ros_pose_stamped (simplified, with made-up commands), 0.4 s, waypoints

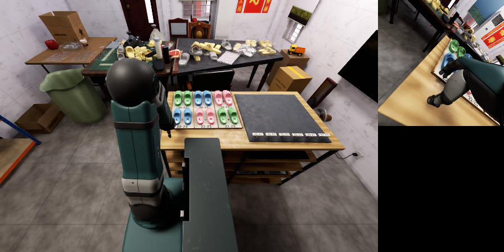R 56 -435 68, 0 -1 -100, -4 -100 1, 67, tips 15 6 124, 21 88 126, 4 88 125. Base. Head -90 50. Camera -60 96 746, 0 -64 -77, -100 0 0
pose: {position: {x: 0.0555, y: -0.4346, z: 0.0680}, orientation: {x: 1.000, y: -0.020, z: -0.001, w: 0.003}}
gripper: {position: 0.0674}
thumb: {thumb_x: 0.0151, thumb_y: 0.0056, thumb_z: 0.1241}
index: {index_x: 0.0209, index_y: 0.0879, index_z: 0.1255}
middle: {middle_x: 0.0040, middle_y: 0.0882, middle_z: 0.1252}
base: {forward: 0.0000, left: 0.0000, turn_left: 0.000}
head: {pan: -1.570, tilt: 0.872}

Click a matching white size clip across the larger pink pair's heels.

pose: {position: {x: 0.0558, y: -0.4289, z: 0.0631}, orientation: {x: 1.000, y: -0.020, z: 0.000, w: 0.000}}
gripper: {position: 0.0679}
thumb: {thumb_x: 0.0152, thumb_y: 0.0056, thumb_z: 0.1241}
index: {index_x: 0.0209, index_y: 0.0883, index_z: 0.1256}
middle: {middle_x: 0.0040, middle_y: 0.0884, middle_z: 0.1254}
